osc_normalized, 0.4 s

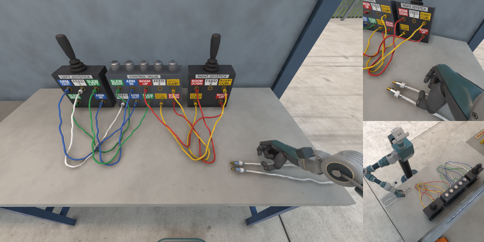R 383 -294 35, 1 48 -88, 100 -6 -2, 12, tips 17 28 107, 17 67 107, 7 44 74, -10 40 66, -21 39 60. Base. Head 0 47. Camera 130 -5 521, 68 0 -73, 0 -100 0

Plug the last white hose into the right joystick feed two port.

[0.014, 0.073, -0.192, 0.000, 0.000, 0.000, 0.74, 0.000, 0.000, 0.000, 0.000, 0.000, 0.000, 0.000, 0.000, 0.000, 0.000, 0.000, 0.000, 0.000, 0.000, 0.000, 0.000, 0.000, 0.000, 0.000, 0.000]
